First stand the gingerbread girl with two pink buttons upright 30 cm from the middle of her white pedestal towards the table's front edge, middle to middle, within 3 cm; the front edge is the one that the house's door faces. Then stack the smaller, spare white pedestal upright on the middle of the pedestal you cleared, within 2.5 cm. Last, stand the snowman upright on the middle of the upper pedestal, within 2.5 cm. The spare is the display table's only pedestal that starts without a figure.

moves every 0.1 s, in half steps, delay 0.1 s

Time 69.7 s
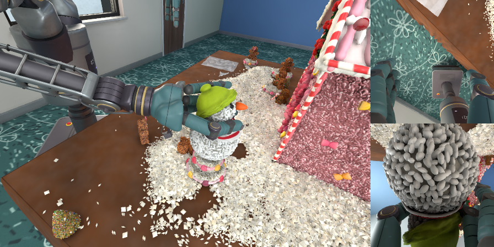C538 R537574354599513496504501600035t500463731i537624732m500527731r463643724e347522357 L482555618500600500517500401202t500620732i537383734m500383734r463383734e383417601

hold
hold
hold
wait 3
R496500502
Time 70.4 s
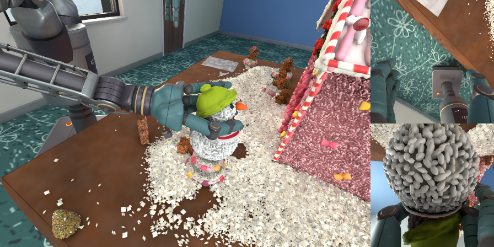C538 R537574354599513496504501600035t500463731i537624732m500527731r463643724e347522357 L482555618500600500517500401202t500620732i537383734m500383734r463383734e383417601

R496508502e499530503
R499512503e502534504
R498510501e506524503
R497504504e510506501
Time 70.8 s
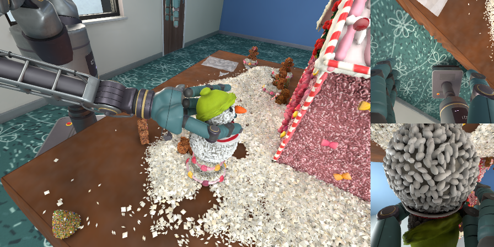C538 R537577354599513496504501600035t500463731i537624732m500527731r463643724e346529357 L482555618500600500517500401202t500620732i537383734m500383734r463383734e383418601

R496502502500500500500t500504499m500497500e510502501
R496500502t500501500m500499500e512494500
Rt500499500m500501500
Rt500498500
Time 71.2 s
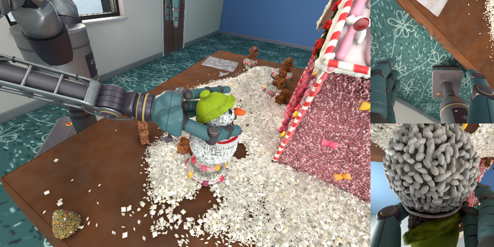C538 R537578354599512496504501600037t500463731i537624732m500528731r463643724e346530358 L482555618500600500516500401202t500620732i537383734m500383734r463383734e383417601

Rt500498500m500501500
Rt500497500m500502500
Rt500493500i500507497m500508501r500504497
Rt500486500i500521489m500519502r500511492
